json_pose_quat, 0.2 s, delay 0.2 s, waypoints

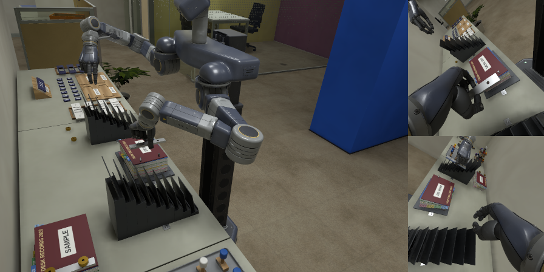R 399 -288 327, 0 0 -100, 35 94 0, 15, tips 19 56 117, 22 86 128, 4 86 125, -10 38 58, -21 38 54. L 317 162 205, 0 1 -100, 0 100 1, 9, tips 18 -30 106, 18 -63 108, 6 -45 62, -10 -42 56, -22 -42 51. Base. Camera 622 1070 795, -45 -74 -49, -87 48 6
{"right": {"position": [0.399, -0.288, 0.327], "rotation": [0.001, -0.177, -0.984, -0.001], "gripper": 0.015, "thumb": [0.019, 0.056, 0.117], "index": [0.022, 0.086, 0.128], "middle": [0.004, 0.086, 0.125], "ring": [-0.010, 0.038, 0.058], "little": [-0.021, 0.038, 0.054]}, "left": {"position": [0.317, 0.162, 0.205], "rotation": [0.002, -0.001, -1.000, -0.004], "gripper": 0.009, "thumb": [0.018, -0.030, 0.106], "index": [0.018, -0.063, 0.108], "middle": [0.006, -0.045, 0.062], "ring": [-0.010, -0.042, 0.056], "little": [-0.022, -0.042, 0.051]}, "base": [0.000, 0.000, 0.000]}

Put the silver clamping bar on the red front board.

{"right": {"position": [0.399, -0.287, 0.326], "rotation": [-0.002, -0.180, -0.984, -0.001], "thumb": [0.018, 0.057, 0.117], "index": [0.023, 0.086, 0.127], "middle": [0.004, 0.086, 0.126], "ring": [-0.010, 0.038, 0.059], "little": [-0.020, 0.038, 0.054]}, "left": {"position": [0.286, 0.091, 0.160], "rotation": [0.000, 0.009, -1.000, 0.000], "gripper": 0.000, "thumb": [0.017, -0.032, 0.104], "index": [0.018, -0.058, 0.105], "middle": [0.006, -0.044, 0.063], "ring": [-0.010, -0.043, 0.056], "little": [-0.021, -0.040, 0.052]}, "base": [-0.001, 0.000, 0.000]}
